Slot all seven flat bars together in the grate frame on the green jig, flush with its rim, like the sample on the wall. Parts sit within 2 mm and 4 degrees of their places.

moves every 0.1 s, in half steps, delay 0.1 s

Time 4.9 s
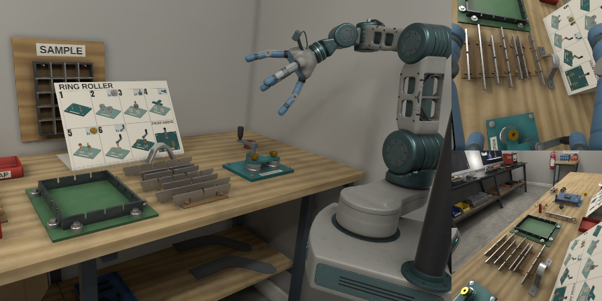C517 R533532530419558493506521598160t500407658i593500658m500593658r407500658e621496484

hold
B502500505
B508500517
B516500533
R496502500 B523501548
B529502560
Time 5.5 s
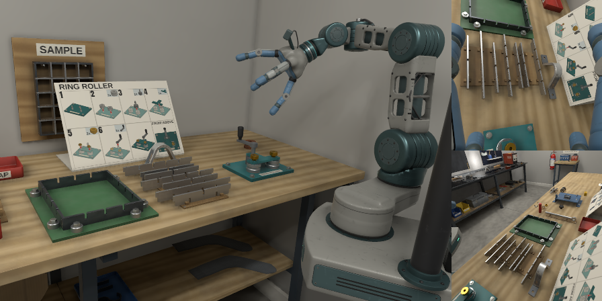C517 R523532526419558487499521598160t500407658i593500658m500593658r407500658e616496486

R496500497 B532502566
B534502567
B533502565
B530502560
B526501551
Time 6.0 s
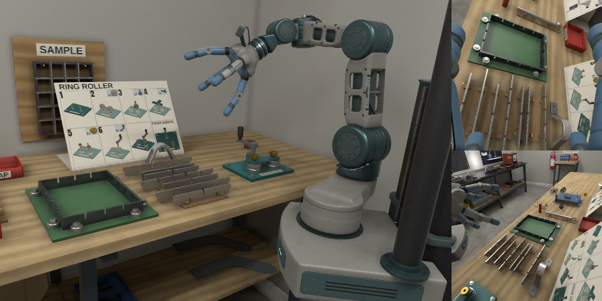C517 R487532508425558467475521595160t500407658i593500658m500593658r407500658e589496492

B520501538
B512500523
R504498503
hold
hold
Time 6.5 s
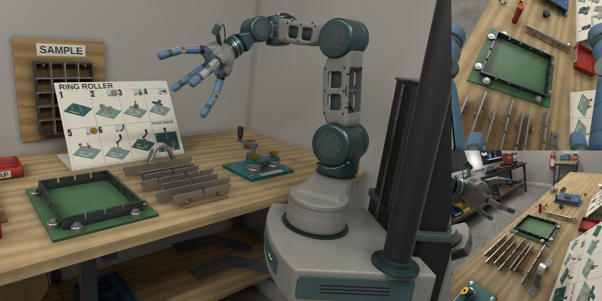C517 R475532498429558460465521592160t500407658i593500658m500593658r407500658e574496493

hold
hold
hold
R503518496498508501500t500508500i492500500m500492500r508500500
R507536492497516502500t500512500i488500500m500488500r512500500
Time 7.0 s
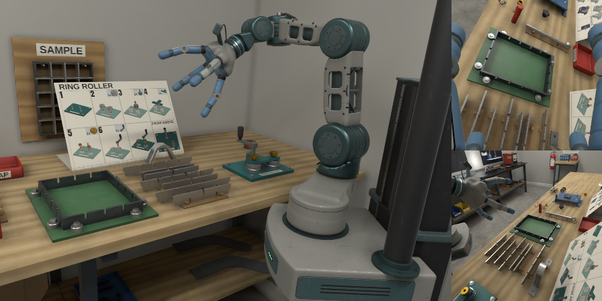C517 R475532499429558461466521592160t500407658i593500658m500593658r407500658e575496493

R512544489497520502500t500511500i489500500m500489500r511500500
R512546493496520500500t500511499i490500499m500490499r510500499
R509540495497516499500t500511500i489500500m500489500r511500500
R509528495498512501500t500511500i489500500m500489500r511500500
R505516497500508500500t500512500i489500500m500488500r511500500
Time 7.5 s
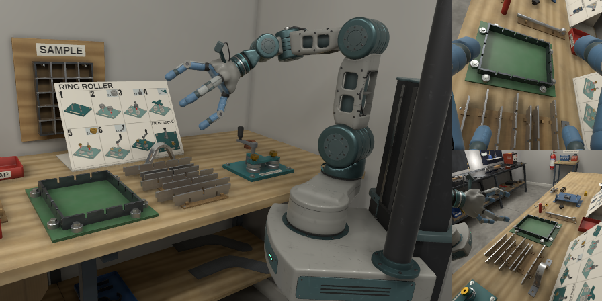C517 R477543497423556470480524595131t500426658i576500658m500576658r424500658e584496485

Rt500510500i489500500m500489500r511500500
Rt500502500i496500500m500496500r504500500
Rt500511499i482500499m500482499r518500499
Rt500503500i496500500m500496500r504500500
R499508503502500495500t500511499i485500499m500485499r515500499
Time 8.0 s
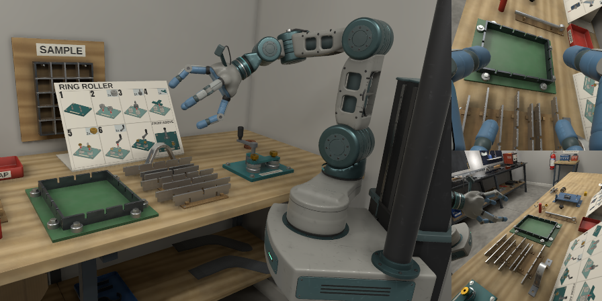C517 R478544497422556472483524596101t500440657i560500658m500560658r440500658e586496483

R494528510505502484500t500507500i495500500m500495500r505500500
R490552519507506471500t500512500i488500500m500488500r512500500
R486572524510508460500t500512500i488500500m500488500r512500500
R484582529512508452500t500512500i488500500m500488500r512500500
R483586530513510449500t500512500i488500500m500488500r512500500
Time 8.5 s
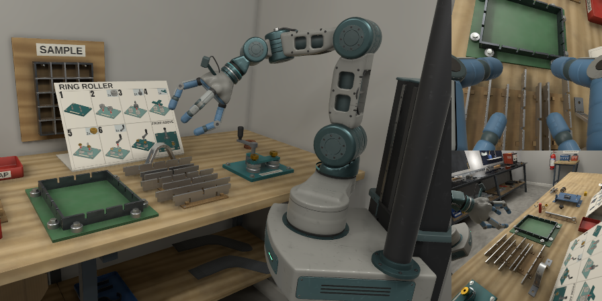C517 R476557501436574479492521597072t500454657i546500658m500546658r454500658e580496486

R484588532513510449500t500511500i488500500m500488500r512500500
R484590529514510451500t500511500i488500500m500488500r512500500
R484586529514510451500t500511500i488500500m500488500r512500500
R483580528513510454500t500511500i488500500m500488500r512500500
R486570524512508461500i492500499m500493499r508500499
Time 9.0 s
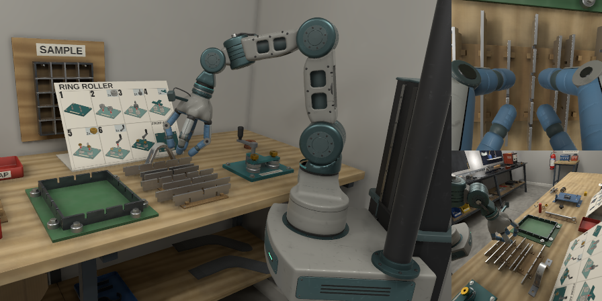C517 R473580510474596492507510599038t500472657i529500658m500529658r471500658e558497495

R488558520510506469500t500510496i483500493m500483493r517500493e420522513
R491546517509504475500t500503500i496500500m500496500r504500500e434524509
R493536513507504480500t500505498i492500497m500492497r508500497
R495524507504504486500t500511495i484500492m500484492r516500492
Rt500499500i500500501m500500501r500500501
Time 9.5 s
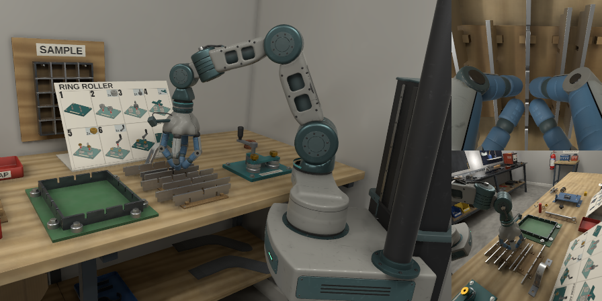C517 R471594514499600499513501599016t500481656i516500655m500516655r484500655e538502498

R501502502502500499500t500505498i492500496m500492496r508500496
Rt500493504i507500504m500507504r493500504
Rt500502500i497500499m500496499r503500499
R500502500t500495503i505500503m500504503r495500503
R502512499t500498502i506500503m500506503r494500503
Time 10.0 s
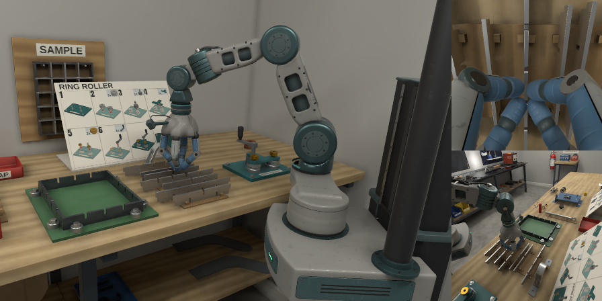C517 R471594515500600500514500599011t500483655i513500654m500513655r487500654e536503498

R504526500
R503530501
R503528501
R500520500
R500514500t500505500i496500500m500495500r504500500
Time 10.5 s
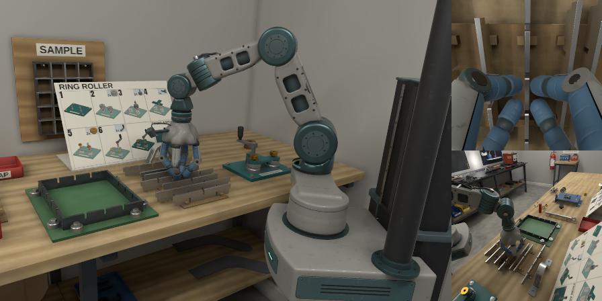C517 R472601515500600500514500599020t500481658i519500657m500519658r481500657e534504499

hold
R500502500t500505500i495500500m500495500r505500500
Rt500506500i495500500m500495500r505500500
Rt500504498i495500498m500494497r505500498
Rt500512492i482500489m500481488r518500489
Rt500520486i470500479m500469478r529500479
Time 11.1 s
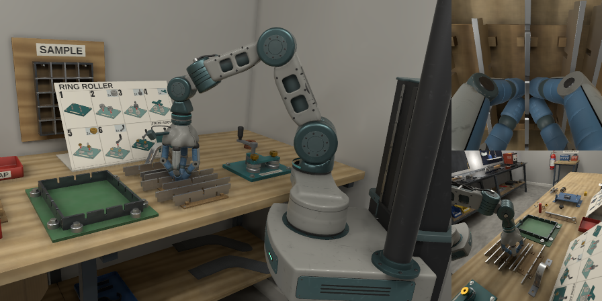C517 R472602515500600500514500599009t500486658i515500658m500515658r486500658e534504499

Rt500523485i466500475m500466475r533500476
R500496500t500521486i468500476r531500477
R500482500
R499464498
R494444494
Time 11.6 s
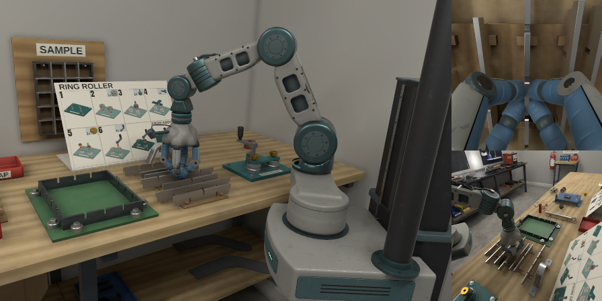C517 R472600515500600500514500599005t500488656i513500656m500512656r488500656e534504499

R485432490500494500500
R463448475500474500500
R442478457500454500500
R429498446502444499500
R424500442500440500500
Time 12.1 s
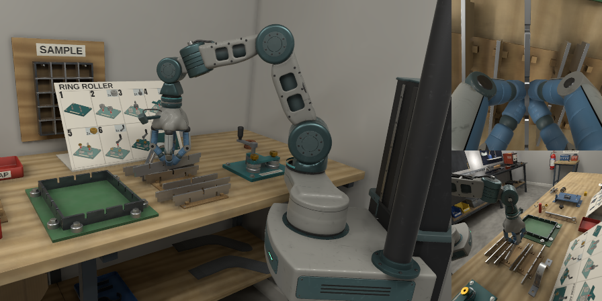C517 R463589508500600500491500600005t500488656i513500656m500512656r488500656e532502497

R423498440500440500500
R421498441501442502500
R421500441501442502500e433528478
R422500443501442502500
R422498443501442502500
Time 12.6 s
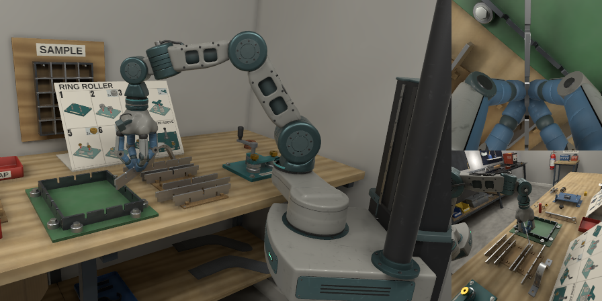C517 R442589492500600500440500580005t500488656i513500656m500512656r488500656e514507492

R421498441501442502500
R423498440500440500500
R422498443501440502500
R426500445499444503500
R432500449499448503500
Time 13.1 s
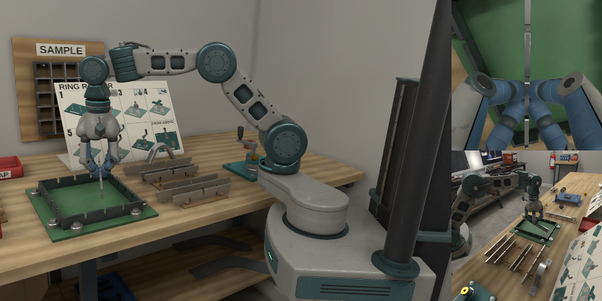C517 R421589477499600500407499537005t500488656i513500656m500512656r488500656e495515483

R444504458501462502500
R456508467501478502500
R468512476
R478512485500498500500t500520488r531500477
R488508491
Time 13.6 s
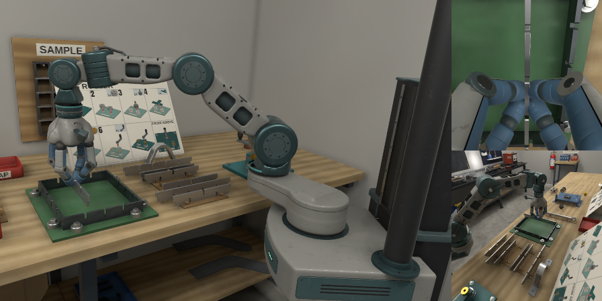C517 R409591467499600500401499514005t500488656i513500656m500512656r488500656e482522476

hold
hold
hold
hold
R500500500
R501504502501500502500
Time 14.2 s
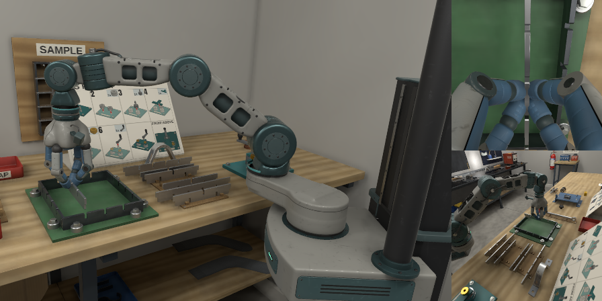C517 R408592467499600500401499514005t500488656i513500656m500512656r488500656e480523475

R499508503e501510502
R500508500
R500510500
R500510500
R500510500
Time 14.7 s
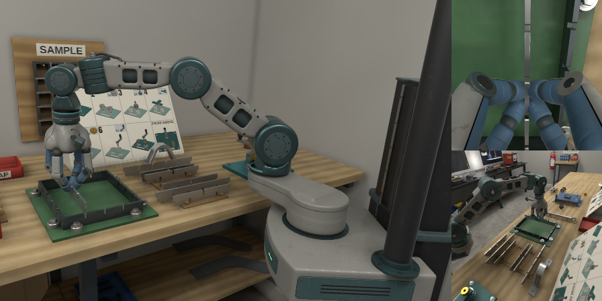C517 R408595467499600500401499514005t500488656i513500656m500512656r488500656e480525475

R500508500
R500508500
R500508500
R500510500
R502510499
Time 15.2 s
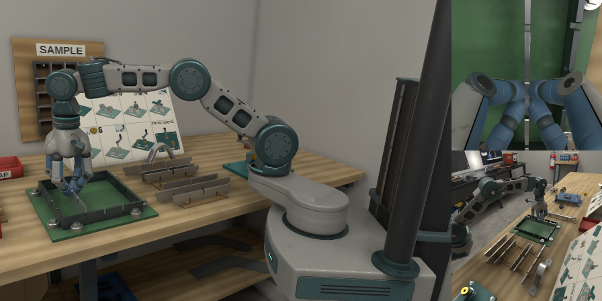C517 R408598467499600500401499514005t500488656i513500656m500512656r488500656e480525475

R502510499
R500510500
R500510500
R500508500
R500506500
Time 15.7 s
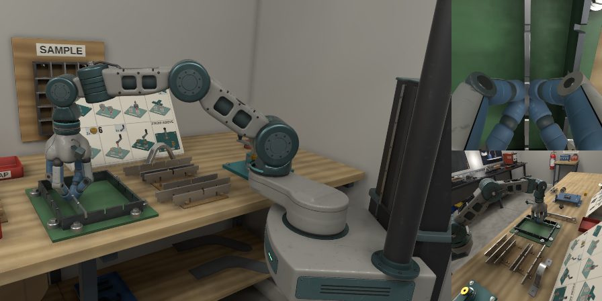C517 R408601467499600500401499514005t500488656i513500656m500512656r488500656e480526475

R500502500
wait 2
Rt500511494i481500488m500481488r519500488
Rt500501499i498500499m500498499r502500499
Rt500498500i502500500m500502500r498500500
R500496500t500497500i503500500m500503500r497500500
R500482500
R501464502
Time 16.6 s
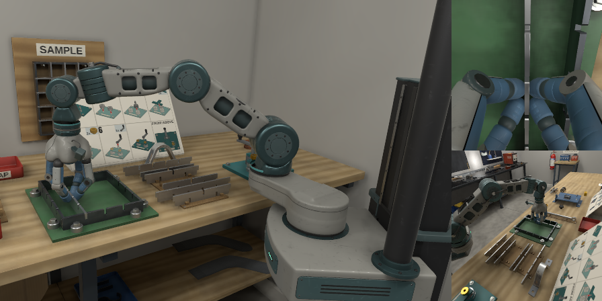C517 R408601467499600500401499514012t500485656i516500657m500516657r484500657e480526475

R510456513500510500500
R519460530499520498500t500499500m500501500r499500500
R533476555499536498500t500498501i501500501r498500501
R544492574500550500500t500498501i502500501m500502501
R551500584500556500500t500498501r498500501
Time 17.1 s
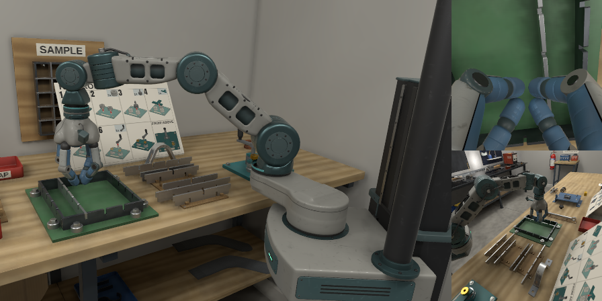C517 R413592475499600500406499533015t500483657i517500657m500517657r483500657e484522479

R552500585499558498500e550484548
R551500584499558498500i501500500m500501500e546488545
R550498585500558500500
R551498584500556500500
R551500584499556498500
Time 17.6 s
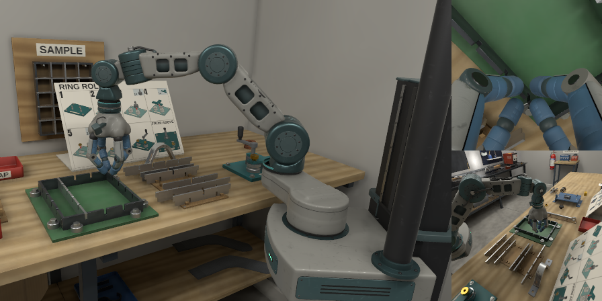C517 R426592498499600501435499576017t500482657i518500657m500518657r482500657e497516491

R550500585499558498500
R550500585499558498500
R551500584500556500500
R551500584500556500500
R547500579500556500500e533500534
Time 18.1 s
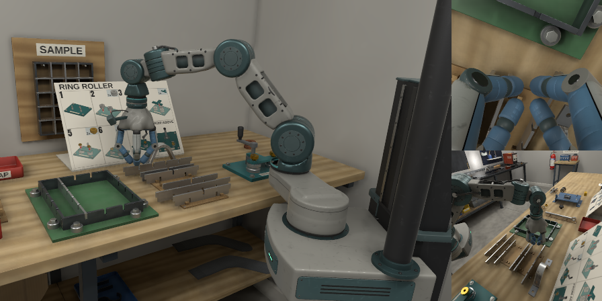C517 R440593520500600500483500598017t500482657i518500657m500518657r482500657e507513501

R542500571500552500500
R540502563500534500500
R534502557500514500500
R528504546
R521504534
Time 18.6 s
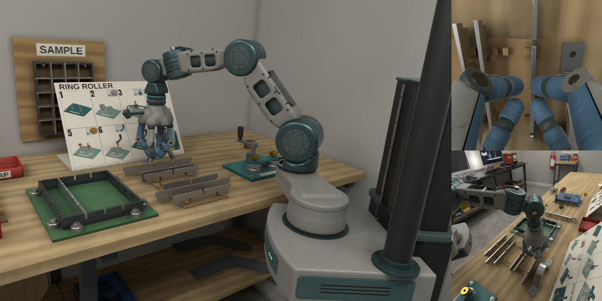C517 R450593538499600500514500599017t500482657i518500657m500518657r482500657e514512508

R510502517
hold
R500500500
hold
hold
R503514496507502505500
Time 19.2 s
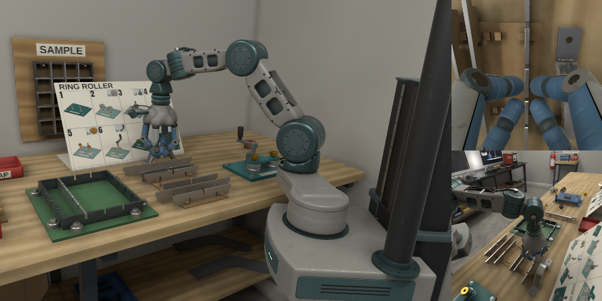C517 R452593541499600500514500599017t500482657i518500657m500518657r482500657e515513510

R505526493516502512500
R505524493518500513500
R503518496515500510500
R499514498510500506500
R502512499
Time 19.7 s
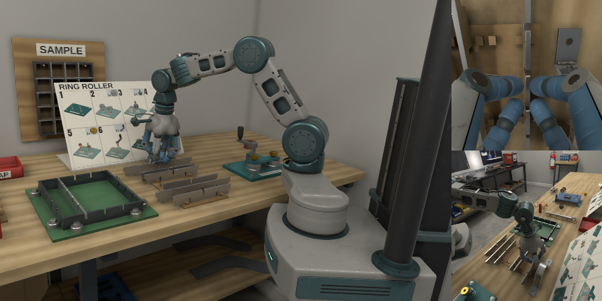C517 R452599540491599512515490598018t500482657i518500657m500518657r482500657e520510506

R501510497
R501510497
R501508497
R502506499t500505500r505500500
R500504500
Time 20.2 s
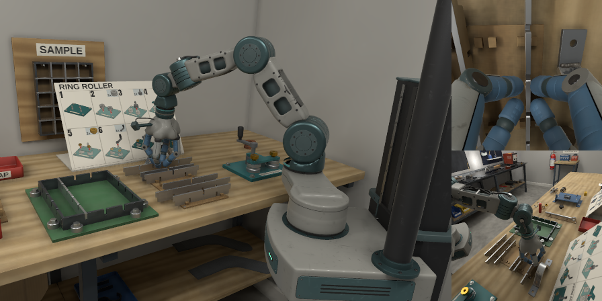C517 R452601540491599513515488598018t500482657i518500657m500519657r482500657e520510506

Rt500505500
Rt500505500r505500500
Rt500505500r505500500
Rt500499500r505500500
Rt500505497i492500497m500492497r507500496
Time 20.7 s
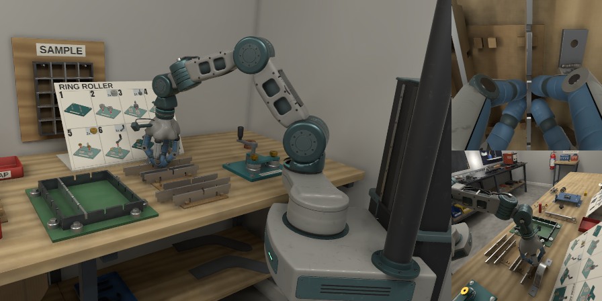C517 R452601540491599513515488598012t500488658i519500657m500519657r487500658e520510506

Rt500514491i479500488m500478488r520500486
Rt500522486i468500479m500467479r531500476
Rt500523485i467500477m500467477r534500474
R500494500i469500479m500469478r533500475
R500480500495500498500
R499462498490500494500r532500475
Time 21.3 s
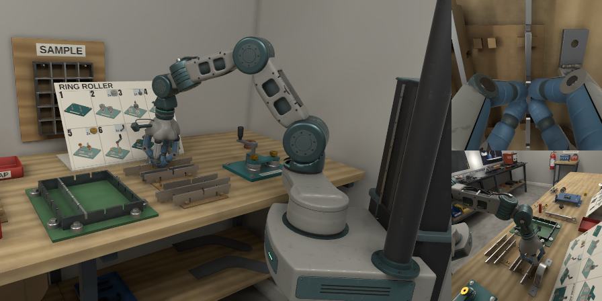C517 R452602540491599513515489598006t500490656i515500656m500515656r490500657e520510506

R494442494484498488500
R489432485482492485500e477512513
R484452468487472489500e479508503
R478480448495452496500e483502486
R470494434500444500500
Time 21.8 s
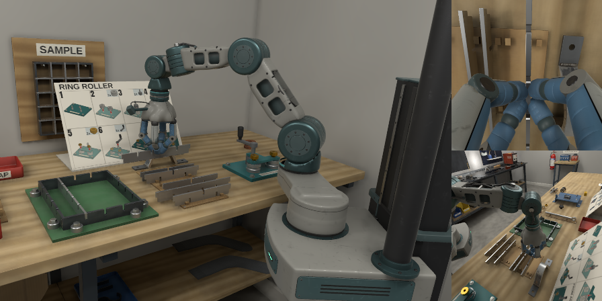C517 R451589536499600501506499600006t500490656i515500656m500514656r490500657e516511508

R467498429501442502500
R468498426500442500500
R468500426500442500500
R468498426501442502500
R469498428499442503500
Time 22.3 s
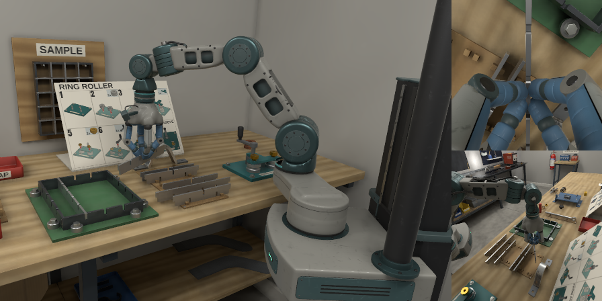C517 R443589520499600500459499591006t500490656i514500656m500514656r490500657e512511500

R467498429498442501500
R466498427500442500500
R466498427501442502500
R469498428501442502500e478512473
R469498432501444502500i470499480m499470479r532499476
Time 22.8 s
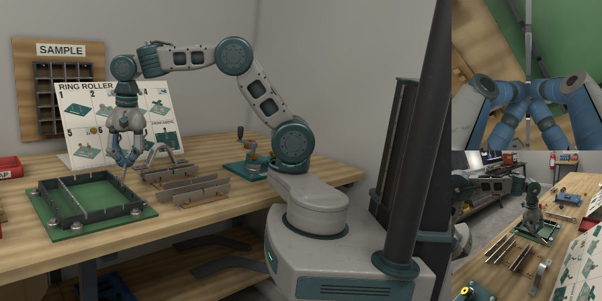C517 R435589500498600500418499557006t500490656i514500656m500514656r490500657e506511493

R472500438500450500500i470499480m499470479r532499476
R475504447498462501500i470499480m499470479r532499476
R482508460499478503500i470499479m499470479r532499476
R489512472501490502500i470499479m498470479r532499476
R492512477i470499479m498470479r532499476
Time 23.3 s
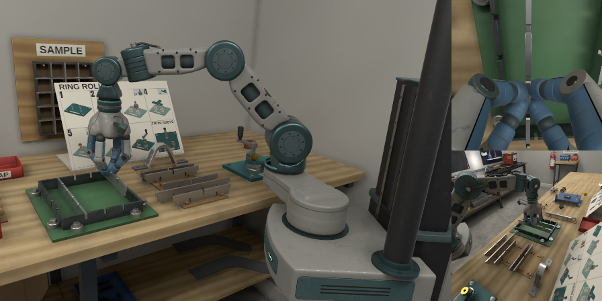C517 R427590483497600499401497516006t500490656i514500656m500514656r490500657e500514487

R493508488i470499479m498470479r532499476
Rt499522485i470499479m498470479r532498476
Rt499522485i470498479m498470479r532498476
Rt499522485i470498479m498470479r532498476
Rt499522485i470498479m498470479r532498476
R503500501i470498480m498470479r532498476
R503504501497500499500i470498480m498470479r532498476
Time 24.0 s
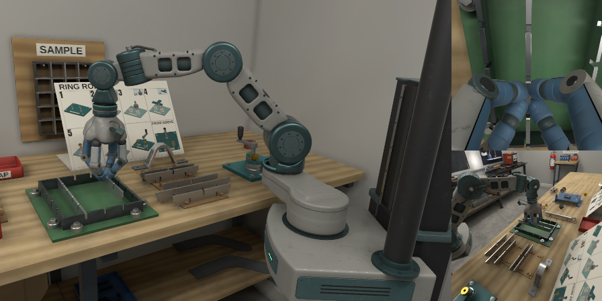C517 R426592480497600499401497514005t500490656i514500656m500514656r490500657e499515485

R503508501t499522485i470498479m498470479r532498476
R501510502t499522485i470498479m498470479r532498476
R502510499t499522485i470498479m498470479r532498476
R500508500t499522486i470498480m498470479r532498476
R500508500t499522486i470498480m498470479r532498476
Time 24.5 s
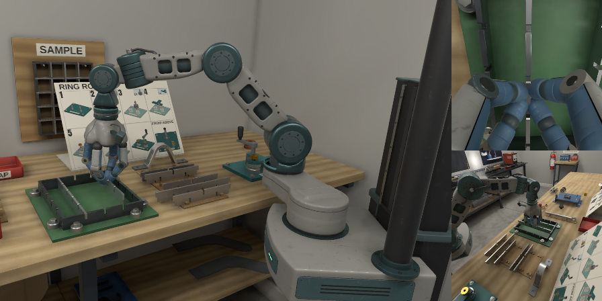C517 R426594480497600498401498514005t500490656i514500656m500515656r490500657e498515486

R500510500t499522485i471498479m498470478r532498475
R500510500t499522485i470498479m498470479r532498476
R500508500t499522485i470498479m497470479r532498476
R500508500t499522485i471498479m497470479r532498476
R502510499t499522485i471498479m497470479r532498476
